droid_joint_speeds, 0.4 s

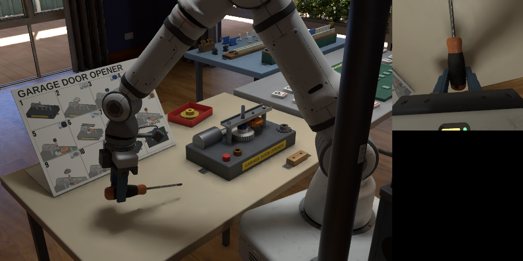R joints -53 26 114 9 34 -45, 347 416 74, 0 15 -99, -100 -1 0, 33. Torso joints 398. Base. Camera -491 636 645, 80 -41 -44, -47 -88 -3

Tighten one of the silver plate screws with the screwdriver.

[0.59, -0.46, 0.55, 1.02, -0.05, -1.80, 0.76, 0.000, 0.000, 0.000, 0.000]
